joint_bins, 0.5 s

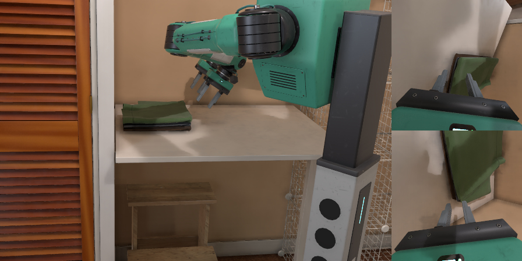R joints 62 51 -73 84 85 -52 67, 709 -291 118, 35 40 -85, 55 65 53, 27. L joints 80 -16 -106 71 64 -99 51, 546 -149 118, 34 41 -85, 54 65 53, 46. Torso joints 772. Base. Camera -573 1282 620, 59 -74 -33, -77 -64 5

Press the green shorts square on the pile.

133 117 128 122 122 126 135 23 133 139 131 151 131 129 139 255 127 128 128 128
